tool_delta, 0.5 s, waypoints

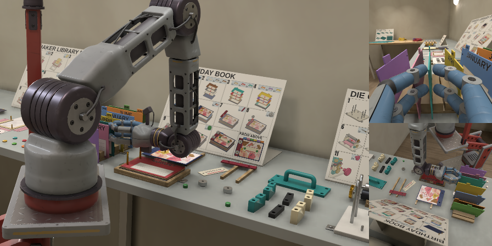R -193 460 1522, -87 5 48, 48 0 87, 7, tips 19 -12 146, 18 11 146, -18 12 146, -18 -11 147. Base. Camera 557, 2 27 96, 100 -6 0

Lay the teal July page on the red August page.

R502501501500500500493t500504500i500496500m500496500r500505500 B500500500
